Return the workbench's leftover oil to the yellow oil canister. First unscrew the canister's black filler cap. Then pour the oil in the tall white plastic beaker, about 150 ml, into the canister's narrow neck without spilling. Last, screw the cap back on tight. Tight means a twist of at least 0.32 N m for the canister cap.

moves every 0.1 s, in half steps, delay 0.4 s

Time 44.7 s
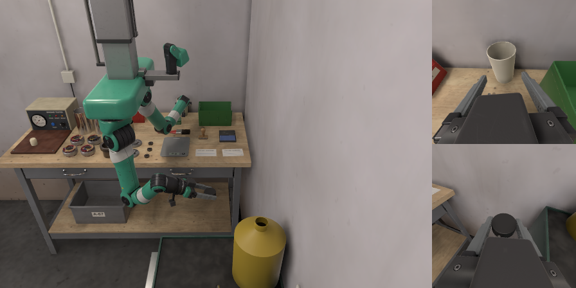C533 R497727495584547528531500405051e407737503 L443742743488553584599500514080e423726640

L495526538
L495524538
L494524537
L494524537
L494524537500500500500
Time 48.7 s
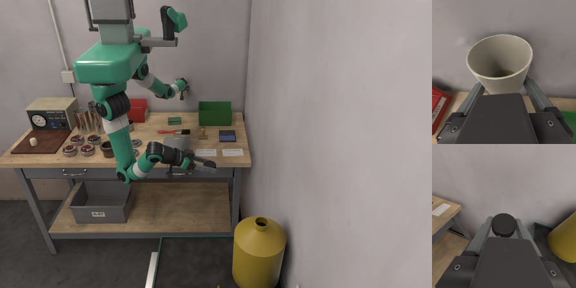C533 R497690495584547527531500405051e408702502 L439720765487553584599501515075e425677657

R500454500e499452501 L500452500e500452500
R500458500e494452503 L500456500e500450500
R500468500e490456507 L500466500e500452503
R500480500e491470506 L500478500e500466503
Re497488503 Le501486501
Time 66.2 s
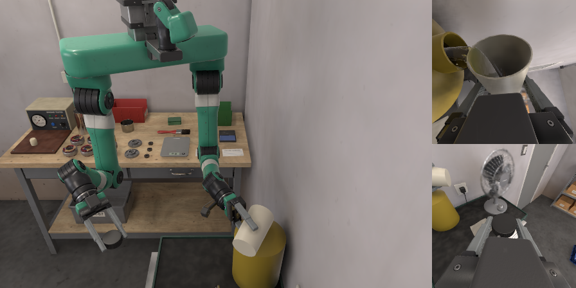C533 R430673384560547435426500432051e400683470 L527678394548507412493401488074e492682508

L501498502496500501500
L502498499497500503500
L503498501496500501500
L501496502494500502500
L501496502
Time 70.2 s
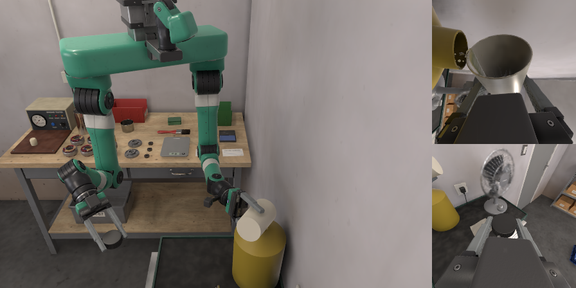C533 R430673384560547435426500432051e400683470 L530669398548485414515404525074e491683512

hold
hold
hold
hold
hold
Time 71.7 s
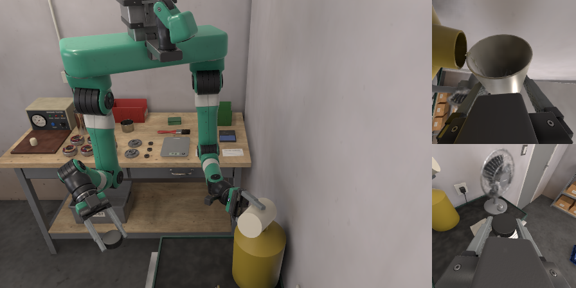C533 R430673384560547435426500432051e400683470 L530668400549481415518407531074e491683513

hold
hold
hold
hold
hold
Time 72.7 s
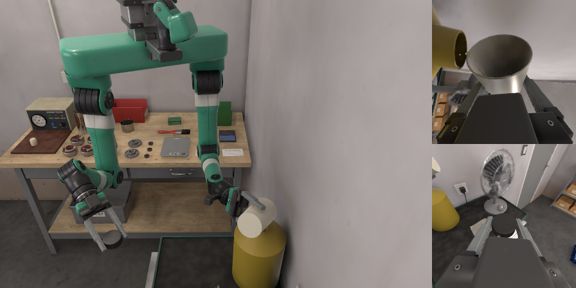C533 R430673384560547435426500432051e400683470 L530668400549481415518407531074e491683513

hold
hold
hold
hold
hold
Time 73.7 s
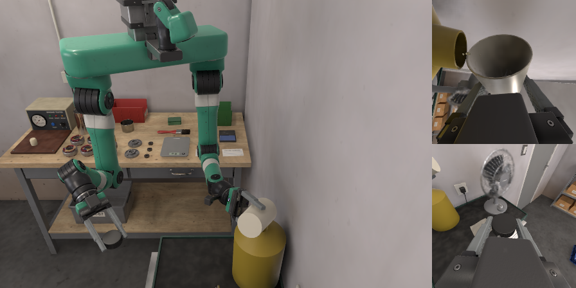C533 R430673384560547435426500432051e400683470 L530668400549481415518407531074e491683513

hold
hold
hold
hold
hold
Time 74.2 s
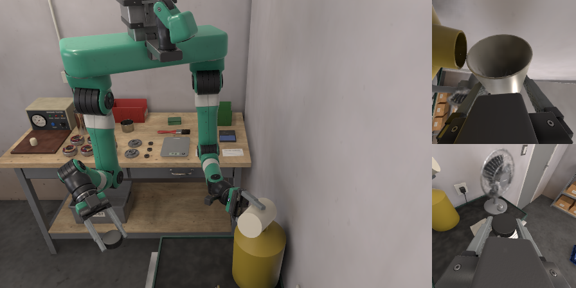C533 R430673384560547435426500432051e400683470 L530668400549481415518407531074e491683513

hold
hold
hold
hold
hold
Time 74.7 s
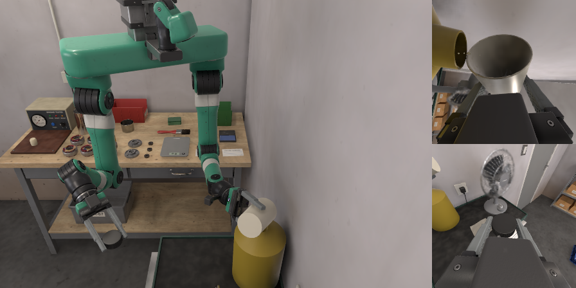C533 R430673384560547435426500432051e400683470 L530668400549481415518407531074e491683513

hold
hold
hold
hold
hold
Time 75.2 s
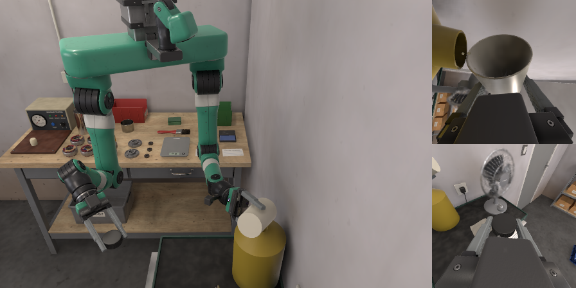C533 R430673384560547435426500432051e400683470 L530668400549481415518407531074e491683513

hold
L498508494509500495500
L496514489519498489500
L492518484526500484500
L490520484529500486500
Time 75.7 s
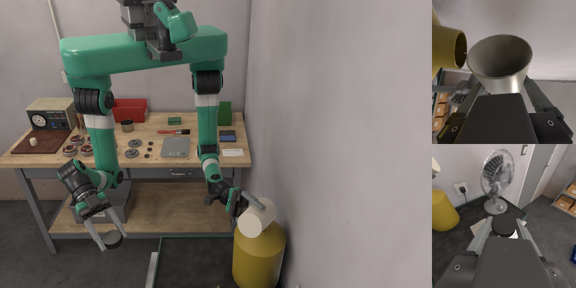C533 R430673384560547435426500432051e400683470 L530668400549481415518407531074e491683513

L491524486529500486500
L491526486530500483500
L493526487531500480500
L493528487536500481500
L492528490538500480500
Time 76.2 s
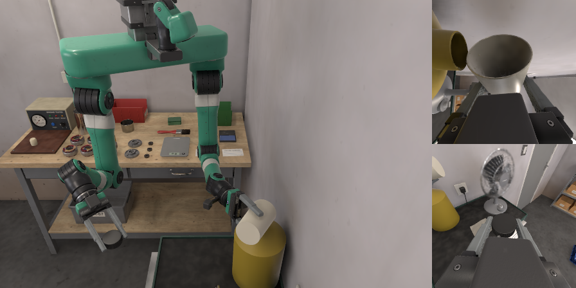C533 R430673384560547435426500432051e400683470 L529672397548491413509401515074e492683511

L492530490538502480500
L495528491537502478500
L497526492537500478500
L496524495537500478500
L494522496537500478500
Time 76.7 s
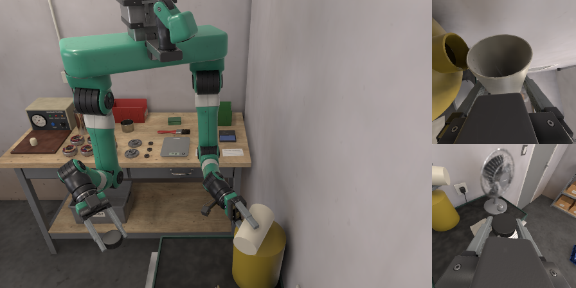C533 R430673384560547435426500432051e400683470 L528678394548508413493401487074e492683508

L487516494537502478500
L479510495535504479500
L463504496531510479500
L446502498525514476500
L427502505521520476500
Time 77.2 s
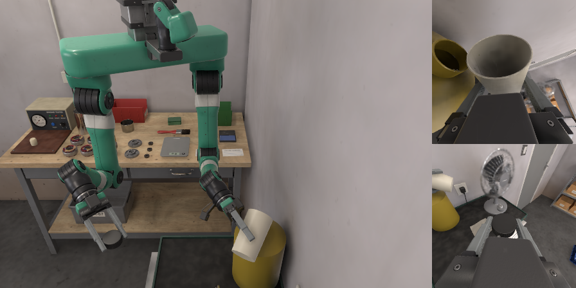C533 R430673384560547435426500432051e400683470 L526684393550525417476412459074e492682504

L415504513519526474500
L413514524517530475500
L418524533517530475500
L425538541514530474500
L431548550514530474500
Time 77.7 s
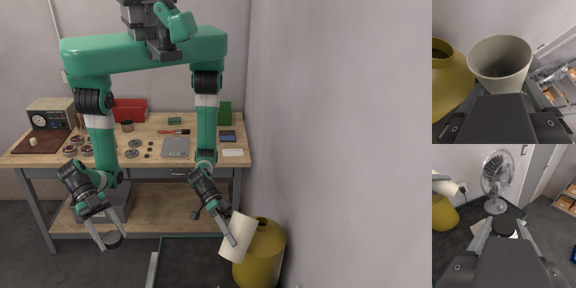C533 R430673384560547435426500432051e400683470 L514685392548534419455430445074e490681500

L436556554514530474500
L442562557516530473500
L447568559516530473500
L447572561517530475500
L447572559517530477500
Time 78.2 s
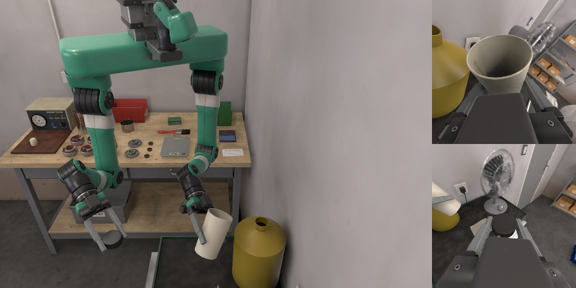C533 R430673384560547435426500432051e400683470 L496693402535536413429449451074e490683511

L444574558517530477500
L442572557517532477500
L441570555517532477500
L441568550517532477500
L442568546516530479500
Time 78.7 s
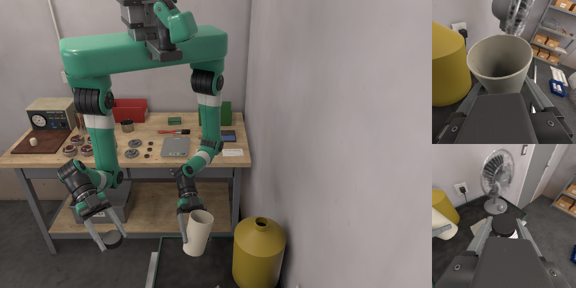C533 R430673384560547435426500432051e400683470 L483709416522541412411472465074e495682524

L449568537513524483500
L459566527510518486500
L472562516507512491500
L483558512507508495500
L493550505504504499500
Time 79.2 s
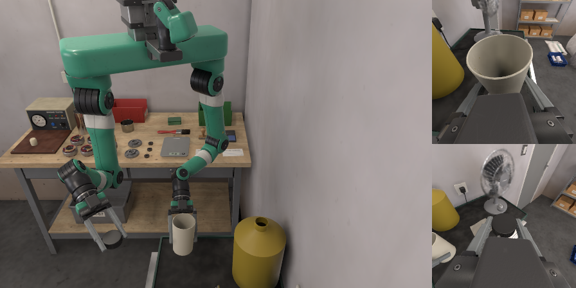C533 R430673384560547435426500432051e400683470 L469726428508550414401493487074e501681528

L499542503
L500532500
L498522501
L500512500
hold
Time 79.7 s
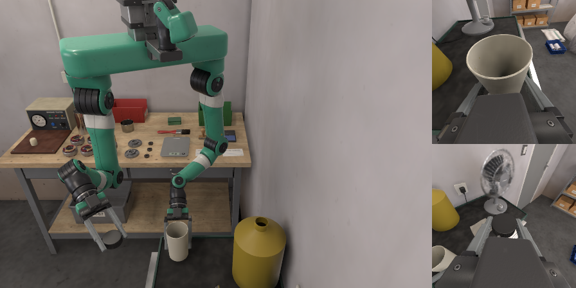C533 R430673384560547435426500432051e400683470 L464739431505553415400500494074e500682524

L501504502
hold
hold
hold
hold
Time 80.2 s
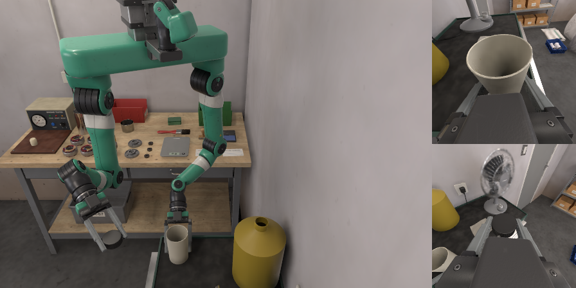C533 R430673384560547435426500432051e400683470 L464743431505553415400500494074e498682523

hold
hold
hold
hold
hold
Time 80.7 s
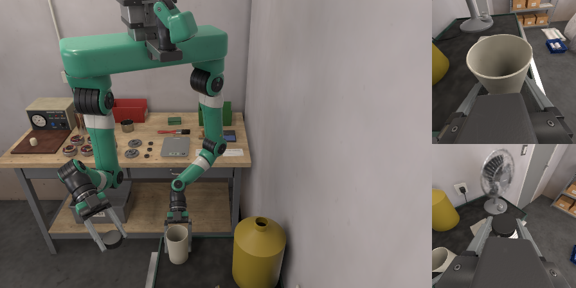C533 R430673384560547435426500432051e400683470 L464743431505553415400500494074e498682522

hold
hold
hold
hold
hold
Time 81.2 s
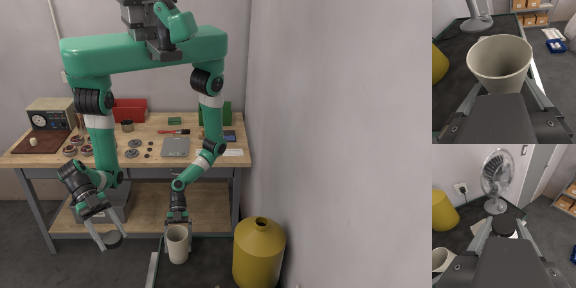C533 R430673384560547435426500432051e400683470 L464743431505553415400500494074e498682522

L501504502500500500510
hold
hold
L502502499501500502500
L501496504
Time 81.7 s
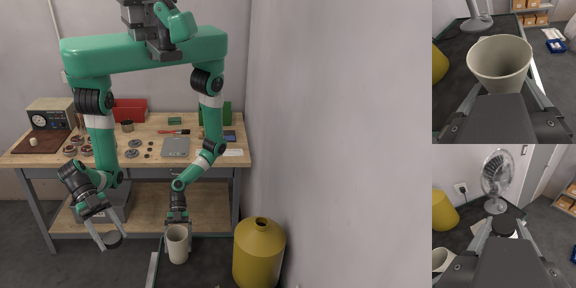C533 R430673384560547435426500432051e400683470 L464743431505553415400500494074e498682522

L500486519
R507500502500496500500 L499478532
R525500506500484500500 L497474539
R544498510500474500500 L497470546
R553498513500468500500 L498464554
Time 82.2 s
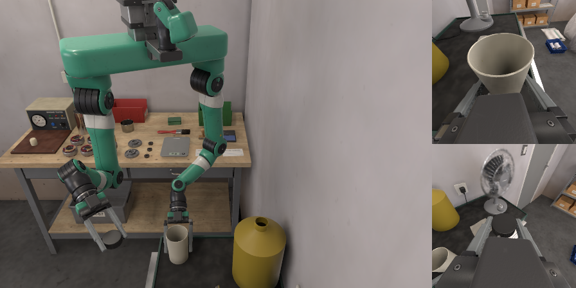C533 R430673384560547435426500432051e400683470 L464743432505553415400500494080e498682523

R554500515500466500500 L498454560498502501500
R551500514500466500500 L499440562497508503500
R551500514500466500500 L502424554491512505500
R551500514500466500500 L509408537484514508500
R550500514500468500500 L514402514474514511500
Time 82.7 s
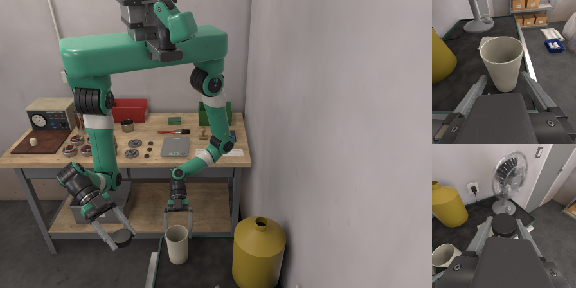C533 R438673386570547446439500421051e399682466 L464735443505553415400500494080e507680526

R548500515500468500500 L516408490468510511500
R548500515500468500500 L517420471461504510500
R548500515500466500500 L516434454458498508500
R548500515500466500500 L515446448458498506500
R548500515500466500500 L514456444459502504500
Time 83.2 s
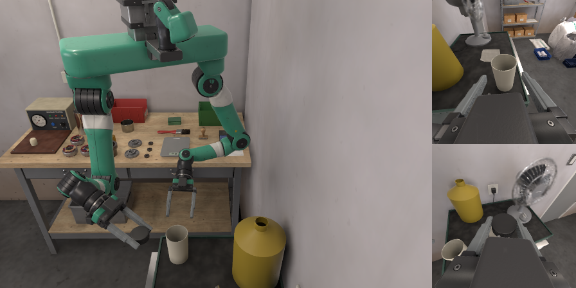C533 R451673390582547467462500407051e400681457 L465716452493543410400494505080e524675524

R548500515500468500500 L513466447466506501500
R548500515500468500500 L516476454479510501500
R546500516500468500500 L523480462494512502500
R546500516500468500500 L530476470506512504500
R546498516500468500500 L533466473512512504500
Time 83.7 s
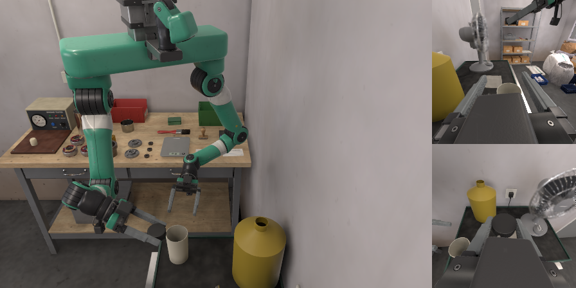C533 R462673393588547490489500401051e402678448 L469702441491511401401490508080e522674534

R546498517500468500500 L533454473514512504500
R544498516500468500500 L531448468515510499500
R543498519500468500500 L533456461518506491500
R542498517500468500500 L535468460521500486500
R542496517500468500500 L536478464521494482500
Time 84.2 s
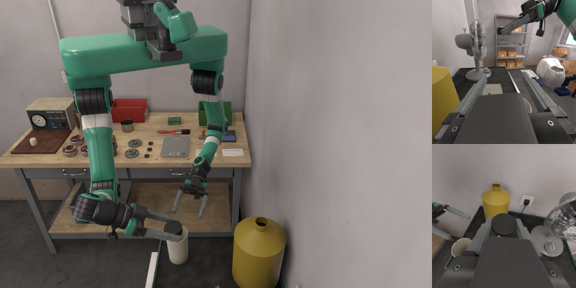C533 R473673397587547514516500401051e407674439 L475695433482510402402488517080e502674550

R541496519500468500500 L532478472517486483500
R539494520500468500500 L529464479507478485500
R530496519500472500500 L523456488498478488500
R517498511500482500500 L515468495495486493500
R506500504 L506486498
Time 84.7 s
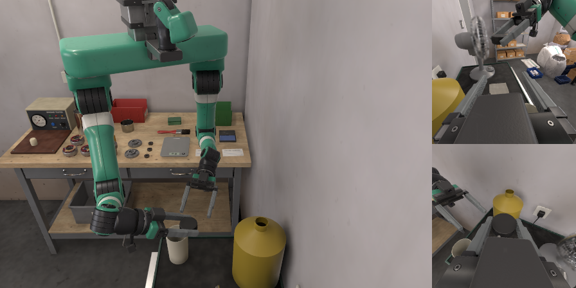C533 R484673401580547537542500409051e414668430 L483686424482526405402494517080e488677544

L500498500500498500500
L500500500
hold
hold
B501502502
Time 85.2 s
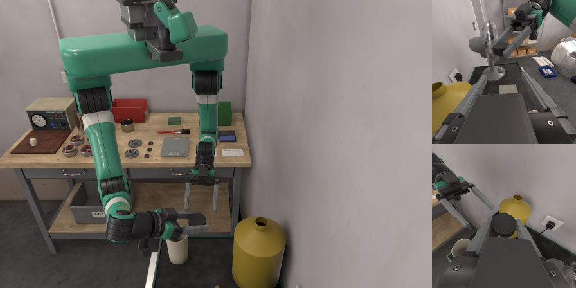C533 R489672404573547550556500417051e421661425 L486680422495527404400500505080e492679540

B504512510
B508527522
B512540533
B515549539
B516551541
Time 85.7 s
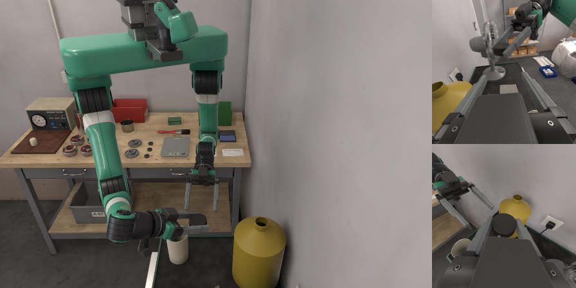C533 R490672404573547550556500417051e421661425 L487680422496528404400500504080e492679540

B515548538
B512538531
B508524520
B503509508
hold
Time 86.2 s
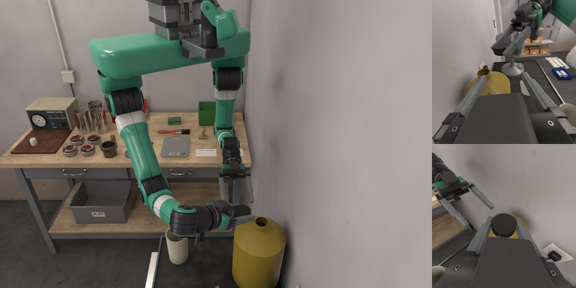C533 R526672415566546559567500425051e451661426 L521680432508528404400500491080e508679549

hold
hold
hold
R500504500 L499504496502500500500
R500522500500492500500 L503526481508500501500
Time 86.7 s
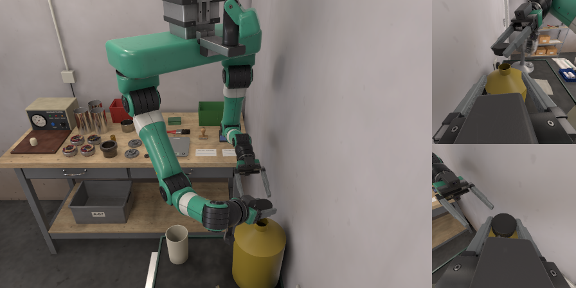C533 R538672420563547562570500429051e468661428 L533680437513528405401500486080e517679555

R500544500500484500500 L505552465517500503500
R500550500498484500500 L507562456521500503500
R500546500498488500500 L506562461521500503500
R498536502 L504552473514500502500
R500528500498496500500 L502542486508500501500
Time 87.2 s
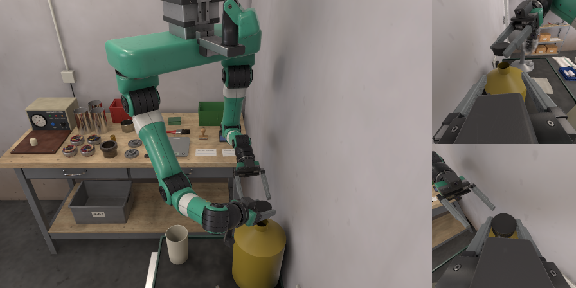C533 R538675420561546564572500431051e467661427 L533683435513531406401500486080e517679553

R500516500 L501530494
R500506500 L500524500
L500518500
L500516502
L500518502
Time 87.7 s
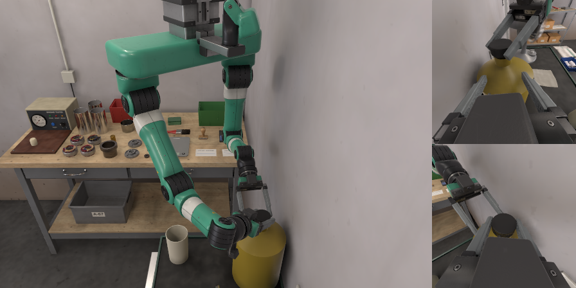C533 R538684420556547568577500437051e469659426 L534695428512542410401500486080e518682543

hold
L500516502506500499500
hold
R500500500
hold
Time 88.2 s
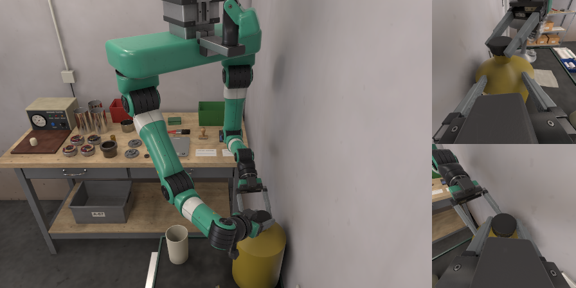C533 R538684420556547568578499437051e469659426 L534697428512540409401499486080e518681544

R500502498
R498504498
R498508498
R498512500
R500514500
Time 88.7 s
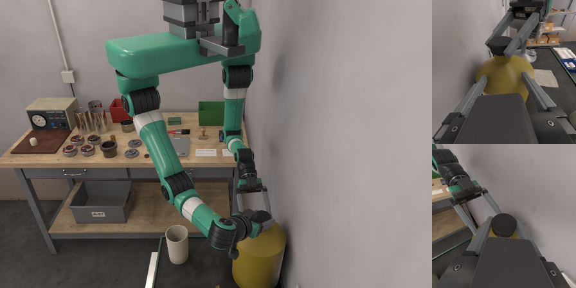C533 R538684420556547568578499437051e469659426 L534697428512540409401499486080e518681544

R500516500
R500516500
R498514500
hold
R500504500
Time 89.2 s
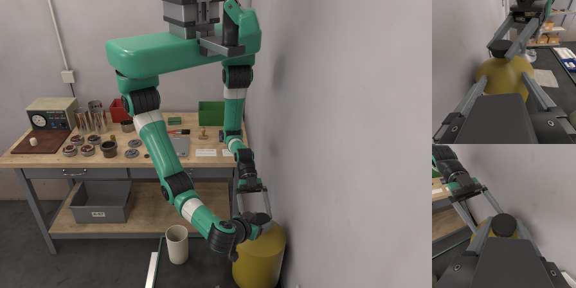C533 R538687420556547568577500437051e469659426 L534697428512540409401499486080e518682544

hold
hold
R502502498500516500500
R504502497500530500500
R505502495500540500500
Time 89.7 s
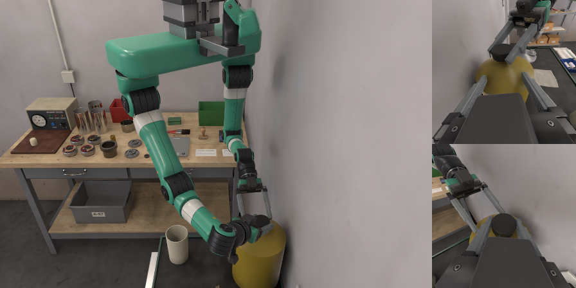C533 R538689420556547568578500437051e469659426 L534697428512540409401499486080e518681544

R503502495500542500500
R503502495500542500500
R503502495500542500500
R503502495500542500500
R503502493500542500500
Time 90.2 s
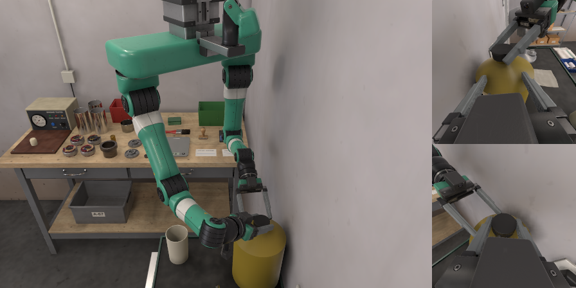C533 R538689419567547557565500424051e465666431 L534697428512540409401499486080e518682544

R503502493500540500500
R503502493500540500500
R503502493500542500500
R501502494500542500500
R501502494500542500500 L500516500
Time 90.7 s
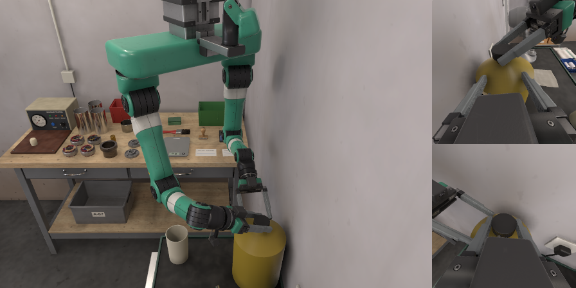C533 R539689418583547531535500406051e456676445 L534697428512540409401499486080e518682544

R501502494500542500500
R501502494500542500500
R501502494500540500500
R499502494500540500500
R499502494500538500515
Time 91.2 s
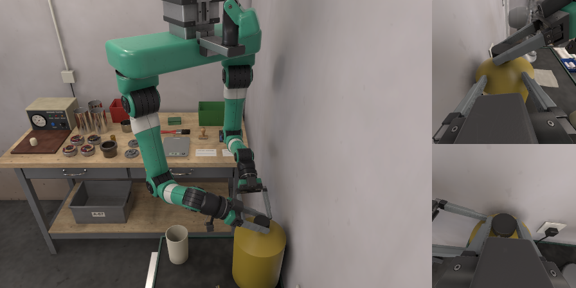C533 R539689417588547502502500400051e449681458 L534697428512540409401499486080e518682544

R500502498500526500500
R500500500
hold
R500500500500498500500
R502500502500484500500
